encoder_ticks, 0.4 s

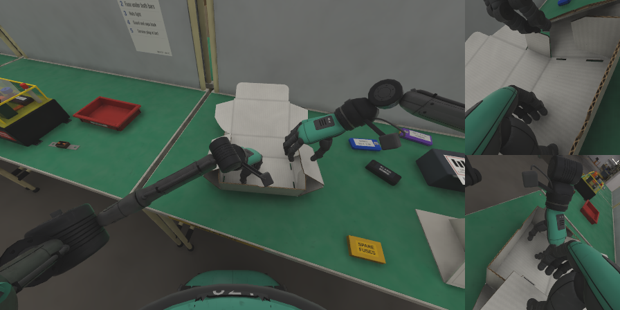R joints 77 70 -80 109 110 -60 -56, 429 -199 137, 3 -1 -100, 7 100 -1, 46, tips 15 17 124, 21 77 126, 4 78 125, -12 78 122, -28 79 109. L joints 40 21 -61 105 24 -70 28, 438 -56 30, 0 1 -100, -79 61 1, 46, tips 15 -17 125, 21 -77 126, 4 -77 126, -12 -78 121, -28 -80 109. Torso joints 279. Base. Head 0 46. Camera 118 0 528, 63 0 -78, 0 -100 0
2919,2846,1141,3293,3302,1361,1410,46,15,17,124,21,77,126,4,78,125,-12,78,122,-28,79,109,2499,2288,1356,3247,2320,1249,2367,46,15,-17,125,21,-77,126,4,-77,126,-12,-78,121,-28,-80,109,279,0,0,2048,2049,2569

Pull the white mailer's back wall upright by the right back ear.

2919,2841,1141,3286,3303,1359,1408,46,15,17,124,21,77,126,4,78,125,-12,78,122,-27,79,109,2480,2294,1348,3217,2308,1294,2358,50,15,-15,125,21,-79,126,4,-79,126,-12,-80,121,-27,-82,109,279,0,0,2048,2050,2569
